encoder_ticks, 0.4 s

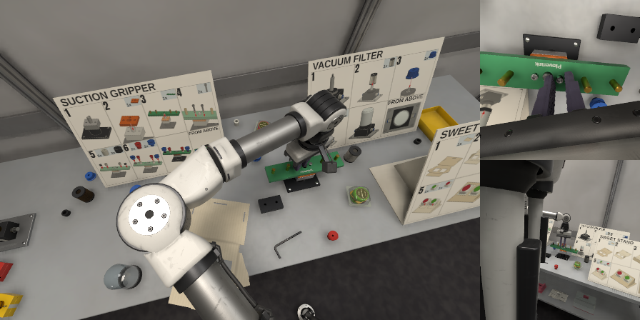R joints -13 101 89 109 79 87 -90, 586 -318 100, 0 0 -100, 10 99 0, 16. Torso joints 604. Base. Camera 445 -16 655, 41 -27 -87, -60 -80 -4
1905,3201,3063,3290,2945,3041,1020,16,604,0,0,2048

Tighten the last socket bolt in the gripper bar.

1906,3246,3097,3291,2915,2996,374,16,605,0,0,2048
